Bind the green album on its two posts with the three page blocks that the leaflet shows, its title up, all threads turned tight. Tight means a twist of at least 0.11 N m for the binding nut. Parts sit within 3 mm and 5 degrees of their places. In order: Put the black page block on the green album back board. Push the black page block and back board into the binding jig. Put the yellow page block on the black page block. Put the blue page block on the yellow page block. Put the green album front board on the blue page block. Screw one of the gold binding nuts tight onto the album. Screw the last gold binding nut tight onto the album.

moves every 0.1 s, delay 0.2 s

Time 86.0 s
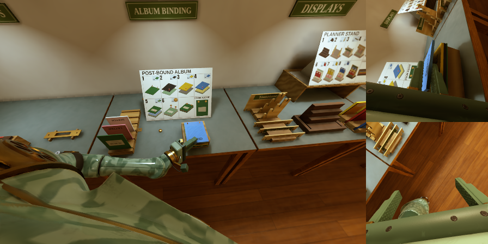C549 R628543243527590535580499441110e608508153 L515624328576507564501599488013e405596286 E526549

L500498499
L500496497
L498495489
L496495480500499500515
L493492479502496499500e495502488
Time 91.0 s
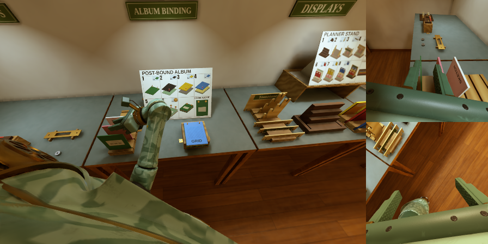C549 R628543243527590535580499441110e608508153 L426595326408539498503513599028e461612267 E526549

L497508498507492488500e507497507
L498507498505494490500e506498504
L499504499503497495500
L500501500501499498500
hold
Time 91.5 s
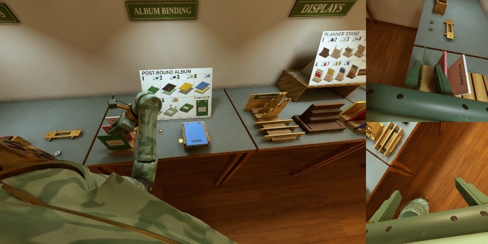C549 R628543243527590535580499441110e608508153 L424600325419558491491502600028e464611272 E526549

hold
hold
L497503498
L494507497
L491511497501500501500
L490514497e489505490
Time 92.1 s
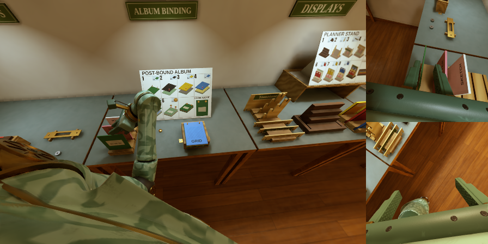C549 R628543243527590535580499441110e608508153 L423601325420559491491502600028e464611271 E526549

L490514496e492504490
L492512496e492503491
L494509498e493502493
L496506498e496501496
L498503499e498500498
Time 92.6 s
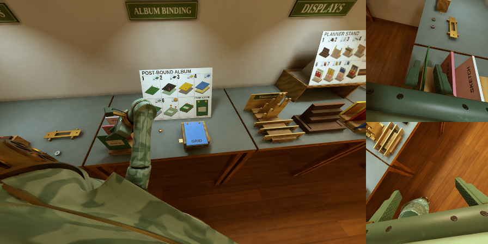C549 R628543243527590535580499441110e608508153 L419607323419558492491501600028e459613266 E526549

L499501500
hold
L500499500501499500472
hold
L500500500500500500500
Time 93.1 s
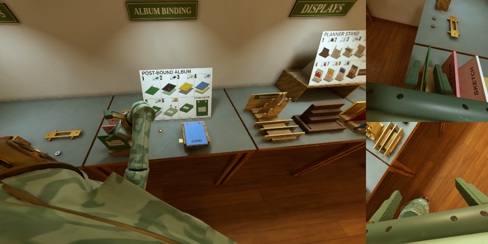C549 R628543243527590535580499441110e608508153 L418609323419558492491501600028e457613265 E526549

hold
L500499499
L500492499
L500484500
L500480501499502503500
